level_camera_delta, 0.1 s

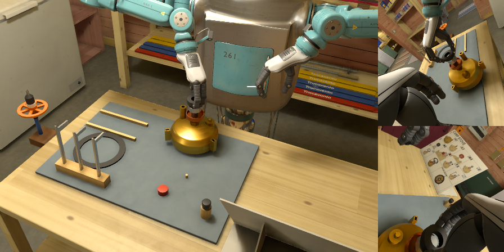R 30 615 874, 1 100 0, 25 -1 -97, 41, tips 15 16 124, 21 71 125, 4 73 125. L 247 565 847, 0 100 1, 98 0 21, 50, tips 15 -14 124, 21 -79 125, 4 -79 125. Base. Camera 792, 1 64 77, 100 -1 0

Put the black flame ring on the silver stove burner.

R499507501500500500485t501518497i500489497m500493498 L500500500t500500500i500500500m500500500 B500500500
